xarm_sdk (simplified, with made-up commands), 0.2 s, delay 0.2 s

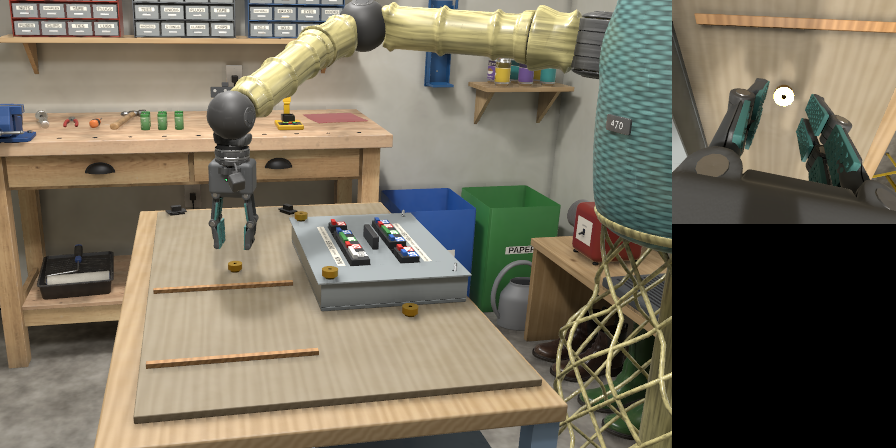R 825 -266 83, 0 0 -100, 93 -37 0, 44. Base. Camera 1054 1020 528, -30 -90 -31, -95 31 2
arm.set_servo_cartesian([825.4, -266.1, 82.5, 179.9, -0.2, 68.5])
arm.set_gripper_position(331)
base.move(0.0, 0.0, 0.0)

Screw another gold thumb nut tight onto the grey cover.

arm.set_servo_cartesian([825.2, -266.2, 49.3, 180.1, 0.2, 69.5])
base.move(-0.1, 0.0, 0.0)
